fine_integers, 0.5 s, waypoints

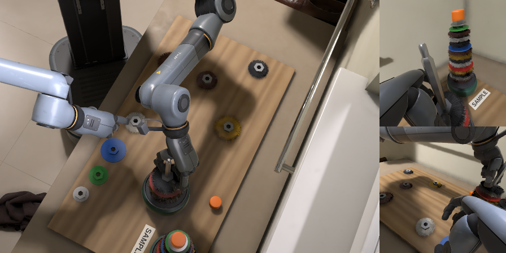R 477 -45 129, -36 18 -92, 55 83 -5, 29, tips 17 15 108, 27 78 109, 6 44 75, -13 40 66. L 690 69 167, 15 -39 -91, -88 -48 6, 17, tips 18 -22 107, 26 -65 109, 6 -45 65, -14 -43 57. Base. Camera 1055 -70 1463, -35 16 -92, 28 96 7
47701,-4517,12940,-8008,-26166,-897,2935,1711,1503,10788,2682,7783,10871,560,4394,7486,-1310,4008,6642,68955,6895,16700,24488,-14314,4833,1665,1812,-2179,10741,2561,-6513,10915,560,-4476,6529,-1351,-4254,5732,0,0,0

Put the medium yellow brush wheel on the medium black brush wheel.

47717,-4511,12947,-8006,-26162,-894,2960,1704,1513,10780,2667,7790,10866,560,4399,7422,-1333,4028,6572,65716,12917,17605,24577,-14198,4841,3130,1732,-1503,10767,2681,-7881,10919,560,-4395,7428,-1330,-4019,6651,6,0,0
